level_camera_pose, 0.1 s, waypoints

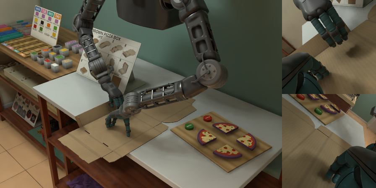R -126 891 1464, 0 100 -1, 70 -1 -72, 47, tips 15 17 124, 21 79 125, 4 79 126, -12 80 122. L -99 917 1313, -2 100 2, 69 3 -72, 96, tips 15 8 123, 21 -104 125, 4 -104 125, -12 -105 122. Base. Camera 1793, 0 49 87, 100 0 0
R469723616500600499570499428047t500500500i500500500m500500500r500500500 L475729578498600502569503428096t500500500i500500500m500500500r500500500 B500500500

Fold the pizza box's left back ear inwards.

R475717610500600499569499428048t500499500 L476731578500600501569501428094t500497501m499502501
